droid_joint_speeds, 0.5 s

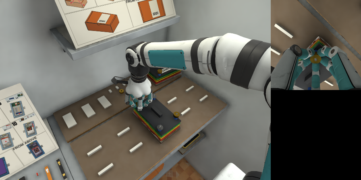R joints -3 10 104 0 65 106, 547 25 106, 0 0 -100, -23 -97 0, 18, tips 0 -18 146, 17 -4 146, 10 13 146, -10 13 146, -17 -5 146. Torso joints 534. Base. Camera 186 309 648, 57 -42 -70, -60 -80 -1

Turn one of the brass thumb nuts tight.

[0.00, 0.00, -0.01, 0.00, 0.00, 1.85, 0.96, 0.000, -0.036, 0.020, 0.050, -0.009, 0.032, 0.030, 0.037, 0.030, -0.027, 0.041, 0.030, -0.054, -0.003, 0.032, 0.000, 0.000, 0.000, 0.000]
